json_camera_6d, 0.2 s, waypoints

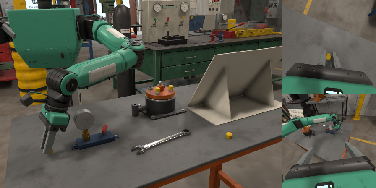R -542 -215 882, 76 62 -20, -50 35 -79, 110. L -288 162 705, -28 95 11, -60 -26 76, 19. Base. Camera 426, -2 -94 -35
{"right": {"position": [-0.542, -0.215, 0.882], "rotation": [0.422, -0.702, -0.573, -0.497, 0.349, -0.794], "gripper": 0.110}, "left": {"position": [-0.288, 0.162, 0.705], "rotation": [-0.752, -0.148, -0.643, -0.597, -0.262, 0.758], "gripper": 0.019}, "base": [0.000, 0.000, 0.000]}

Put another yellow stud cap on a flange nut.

{"right": {"position": [-0.542, -0.215, 0.882], "rotation": [0.424, -0.701, -0.573, -0.497, 0.349, -0.795], "gripper": 0.110}, "left": {"position": [-0.285, 0.123, 0.694], "rotation": [-0.752, -0.150, -0.643, -0.597, -0.262, 0.759], "gripper": 0.000}, "base": [0.000, 0.000, 0.000]}
